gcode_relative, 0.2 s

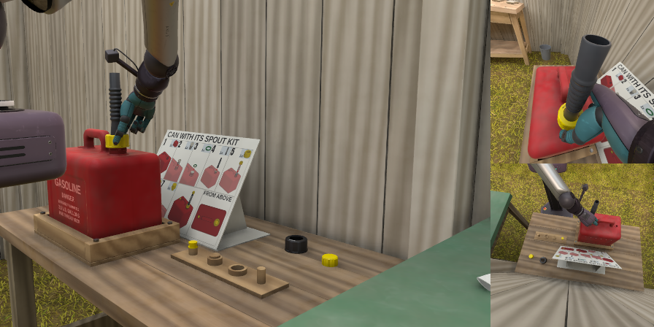R 546 327 275, -35 27 -90, 65 76 -2, 62, tips 15 8 124, 23 86 126, 7 85 125, -10 40 66, -22 39 60. Base. Camera -177 -590 390, 80 58 -16, 59 -81 0

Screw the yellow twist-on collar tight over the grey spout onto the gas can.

G91 G1 X-0.1 Y0.5 Z0.2 A0.2 B-0.2 C1.4 S53.4
M100 (thumb) 0.0 4.0 0.0
M100 (index) 0.0 -4.0 0.0
M100 (middle) 0.0 -4.0 0.0
